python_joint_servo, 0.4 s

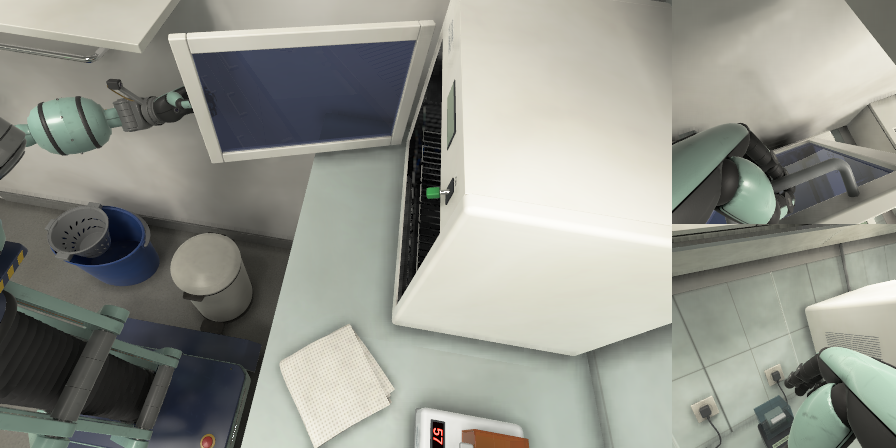R joints 59 69 -20 139 -129 89 -70, 502 -289 381, 66 47 -59, 68 -71 19, 96, tips 15 -12 123, 21 106 124, 4 106 125, -13 107 122. L joints -56 15 55 118 -4 37 161, 242 529 171, 77 -53 36, -57 -82 0, 0, tips 17 -50 120, 21 -64 128, 5 -52 124, -12 -51 121. Torso joints 414. Camera 592 -46 723, -4 52 -85, 99 16 6
right.servo_j([1.034, 1.203, -0.358, 2.419, -2.253, 1.546, -1.214])
right.gripper.move(0.096)
right.move_thumb(0.015, -0.012, 0.123)
right.move_index(0.021, 0.106, 0.124)
right.move_middle(0.004, 0.106, 0.125)
right.move_ring(-0.013, 0.107, 0.122)
left.servo_j([-0.975, 0.265, 0.956, 2.060, -0.077, 0.642, 2.808])
left.gripper.move(0.000)
left.move_thumb(0.017, -0.050, 0.120)
left.move_index(0.021, -0.064, 0.128)
left.move_middle(0.005, -0.052, 0.124)
left.move_ring(-0.012, -0.051, 0.121)
torso.move(0.414)

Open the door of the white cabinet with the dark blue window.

right.servo_j([1.034, 1.202, -0.359, 2.418, -2.254, 1.546, -1.215])
left.servo_j([-0.976, 0.258, 0.958, 2.065, -0.078, 0.635, 2.805])
left.gripper.move(0.022)
left.move_thumb(0.015, -0.028, 0.124)
left.move_index(0.021, -0.069, 0.124)
left.move_middle(0.004, -0.069, 0.125)
left.move_ring(-0.013, -0.067, 0.121)
